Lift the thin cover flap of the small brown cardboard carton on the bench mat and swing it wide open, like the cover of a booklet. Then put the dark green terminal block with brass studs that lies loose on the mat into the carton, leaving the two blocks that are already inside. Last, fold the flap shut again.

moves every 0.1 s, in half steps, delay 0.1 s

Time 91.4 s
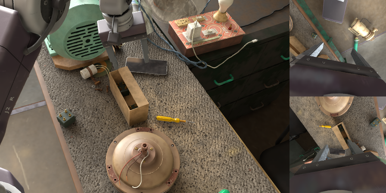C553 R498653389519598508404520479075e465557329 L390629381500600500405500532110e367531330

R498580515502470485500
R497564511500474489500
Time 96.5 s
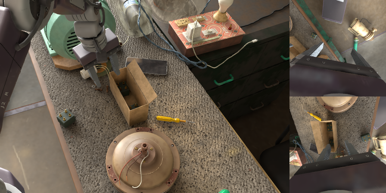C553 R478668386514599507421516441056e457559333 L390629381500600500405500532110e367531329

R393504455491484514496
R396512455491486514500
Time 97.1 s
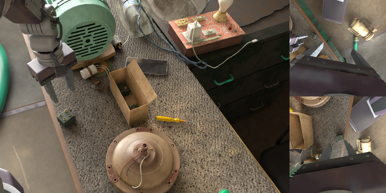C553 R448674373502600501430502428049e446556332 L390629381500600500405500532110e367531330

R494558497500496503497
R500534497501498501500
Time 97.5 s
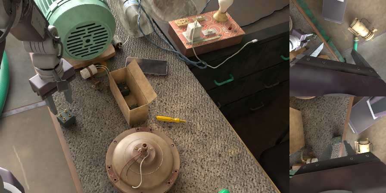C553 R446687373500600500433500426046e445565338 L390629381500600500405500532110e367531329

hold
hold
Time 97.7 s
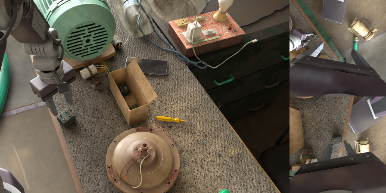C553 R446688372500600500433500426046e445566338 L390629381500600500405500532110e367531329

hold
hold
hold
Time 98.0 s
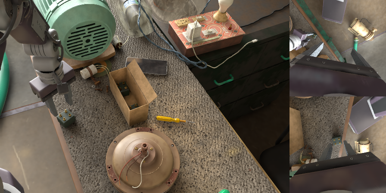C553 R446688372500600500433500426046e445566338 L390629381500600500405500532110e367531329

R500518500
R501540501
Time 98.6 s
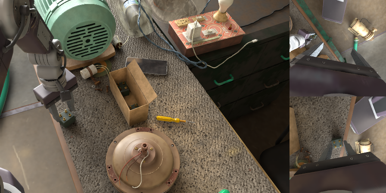C553 R446697373500600500433500426046e445573341 L390629381500600500405500532110e367531329

R499506499
hold
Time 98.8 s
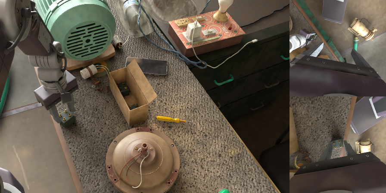C553 R446698373500600500433500426046e445574341 L390629381500600500405500532110e367531329

hold
R500498497500500500460
R500498497500500500460
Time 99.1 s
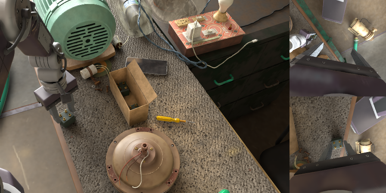C553 R446698373500600500433500426046e445575341 L390629381500600500405500532110e367531329

R500498497500500500460
R500498497500500500474
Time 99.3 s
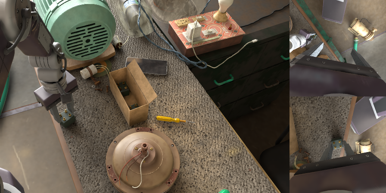C553 R446698373500600500433500426026e445575341 L390629381500600500405500532110e367531329

hold
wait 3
R501470499500496500500
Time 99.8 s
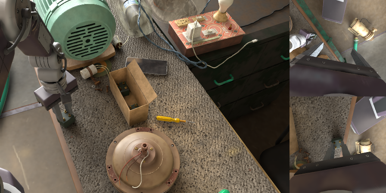C553 R446698373500600500433500426025e445575341 L390629381500600500405500532110e367531329

R503440500500494500500
R506412500500492500500
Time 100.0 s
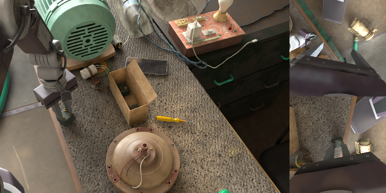C553 R447695373500600500434500425025e445573341 L390629381500600500405500532110e367531329

R508398500500488500500
R518394505500482500500
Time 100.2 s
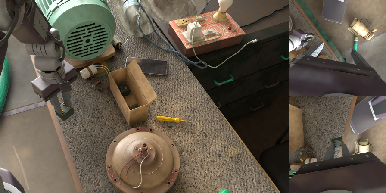C553 R447685373500600500437500423025e446566338 L390629381500600500405500532110e367531329

R529402508499476499500
R542422516499470499500
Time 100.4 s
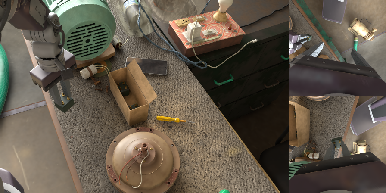C553 R449674374500600501442500418025e446558334 L390629381500600500405500532110e367531329

R552446520499464499500
R557470521500462500500
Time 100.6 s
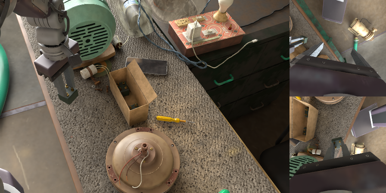C553 R454667376500600500452500412025e448554331 L390629381500600500405500532110e367531330

R559482522501462499500
R560492521501462499500
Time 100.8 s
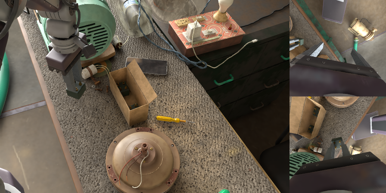C553 R460664378500600500465500406025e452554330 L390629381500600500405500532110e367531330

R560496521500462497500
R560498521500464497500
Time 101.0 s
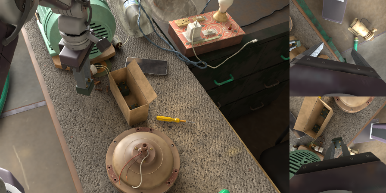C553 R466664380500600500478500402025e455556331 L390629381500600500405500532110e367531329

R559498522501464499500
R559498522501462499500
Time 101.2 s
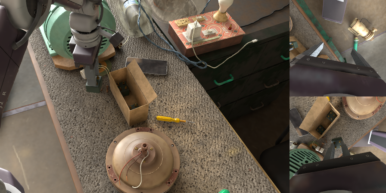C553 R473664383501600500492500400025e458558332 L390629381500600500405500532110e367531329

R561498522501462499500
R561498522500462497500
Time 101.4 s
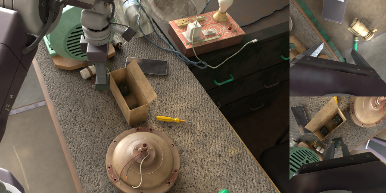C553 R479664385501600500506500400025e461561333 L390629381500600500405500532110e367531329

R559500522500462497500
R557504521502462496500
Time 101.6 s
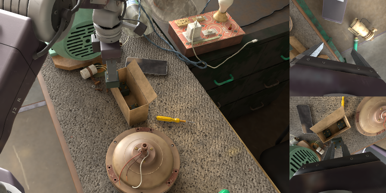C553 R485664388501600500519500402025e465565334 L390629381500600500405500532110e367531329

R553510519501466499500
R538522514501472499500
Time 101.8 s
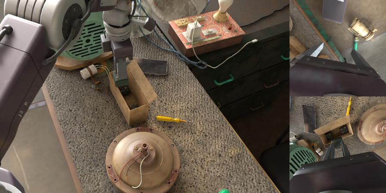C553 R491665390502600500532500405025e467570335 L390629381500600500405500532110e367531329

R521534508501482499500
R507530502501490499500
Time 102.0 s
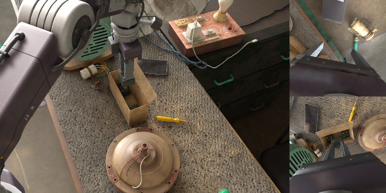C553 R495668392502600501541500409025e470575336 L391629381500600500405500532110e367531329

R501518499
R500506497501498499500
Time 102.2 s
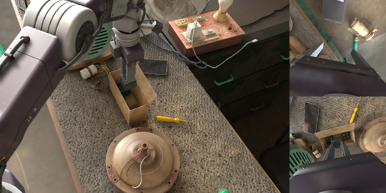C553 R496670392502600501543500410025e471578337 L391629381500600500405500532110e367531329

hold
R499496499
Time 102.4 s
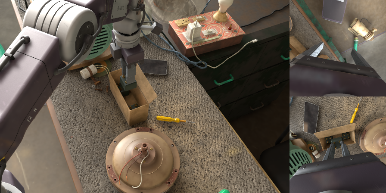C553 R496672392502600501544500410025e471578337 L390629381500600500405500532110e367531329

hold
hold
hold
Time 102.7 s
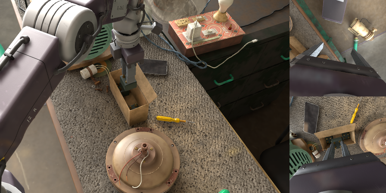C553 R496671392502600501544500410025e471578337 L390629381500600500405500532110e367531329

R500522497
R501546499
R501562499
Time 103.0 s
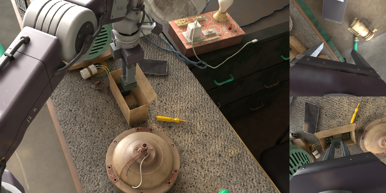C553 R496673392502600501544500410025e471579337 L390629381500600500405500532110e367531329

R500566497500500500500
R499570499
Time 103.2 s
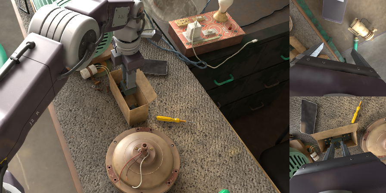C553 R496680392502600501544500410025e471584338 L390629381500600500405500532110e367531329

R499566499
R499554499
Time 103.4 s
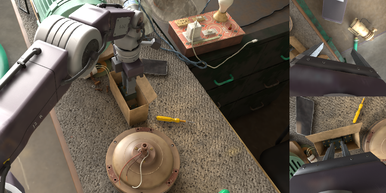C553 R496687392502600501544500410025e472591339 L391629381500600500405500532110e367531329

R499540499
R499524499
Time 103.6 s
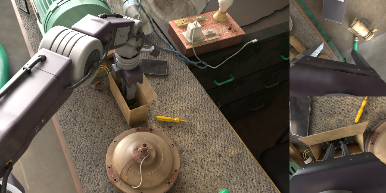C553 R496693392502600501544500410025e472596339 L390629381500600500405500532110e367531329

R499514499500500500517
hold
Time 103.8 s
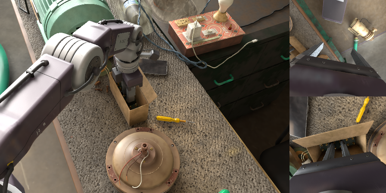C553 R496696392502600501544500410025e472600339 L390629381500600500405500532110e367531329

hold
hold
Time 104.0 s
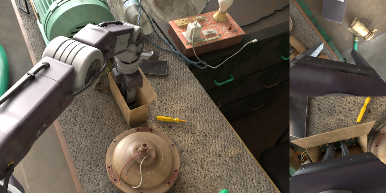C553 R496697392502600501544500410036e472601339 L390629381500600500405500532110e367531329

R499500496
hold
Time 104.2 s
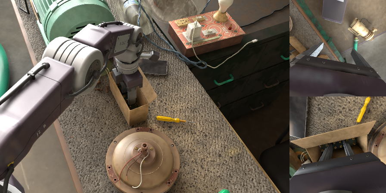C553 R496697392502600501544500410042e472601339 L390629381500600500405500532110e367531329

hold
R499496499
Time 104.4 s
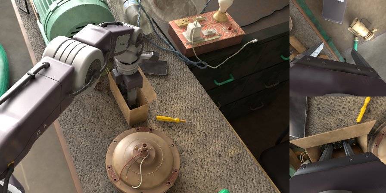C553 R496698392502600501544500410042e472601339 L390629381500600500405500532110e367531329

hold
hold
R499468499
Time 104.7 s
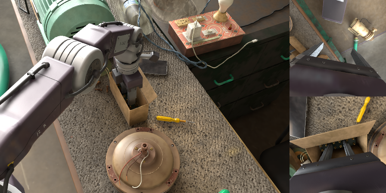C553 R496698392502600501544500410042e472601339 L390629381500600500405500532110e367531329

R499438499
R499412499
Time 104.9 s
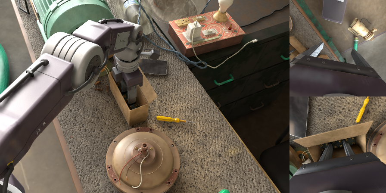C553 R496694392502600501544500410042e472599339 L391629381500600500405500532110e367531329

R500406497500502500504
R511420503501514499500
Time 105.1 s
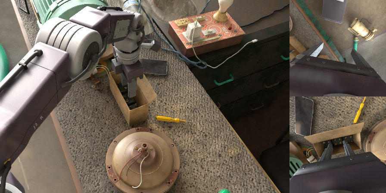C553 R496687392502600501544500410042e472591339 L390629381500600500405500532110e367531329

R522448509502530496540
R519474509503564497540
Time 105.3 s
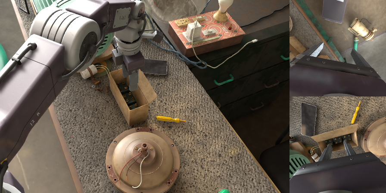C553 R498677393503600502538501407060e472584338 L390629381500600500405500532110e367531329

R507492502506596500534
R499498499507612502500
